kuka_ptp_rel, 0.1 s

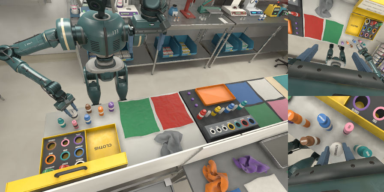R joints 22 77 -55 125 59 -50 3, 349 -270 77, 27 28 -92, 72 -70 0, 40. L joints 143 5 -124 40 -37 115 -149, 480 115 620, 0 0 -100, 0 -100 0, 110. Torso joints 489. Base. Camera 962 -88 961, -57 28 -77, 30 95 13

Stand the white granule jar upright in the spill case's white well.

R: PTP_REL {A1 0.63, A2 0.86, A3 0.60, A4 1.10, A5 1.10, A6 -0.79, A7 0.14}
R: GRIP(35.8)
L: PTP_REL {A1 0.06, A2 0.09, A3 0.01, A4 0.16, A5 0.01, A6 -0.05, A7 0.04}
